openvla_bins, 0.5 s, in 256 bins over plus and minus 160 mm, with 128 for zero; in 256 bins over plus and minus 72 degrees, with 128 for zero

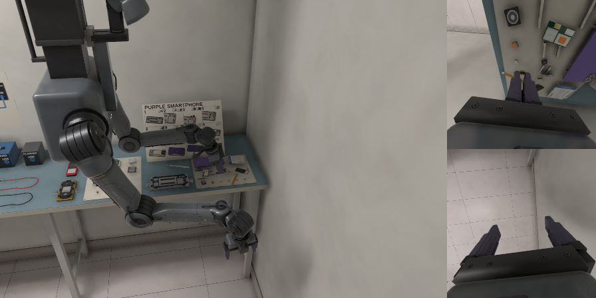R 63 383 1304, 3 65 76, 96 -23 16, 94. L -13 103 1701, 31 78 55, -7 -56 83, 9. Base. Camera 1106, 3 -82 -56

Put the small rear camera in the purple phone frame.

128 128 128 128 128 128 255 27 125 128 126 112 138 22 128 128 128
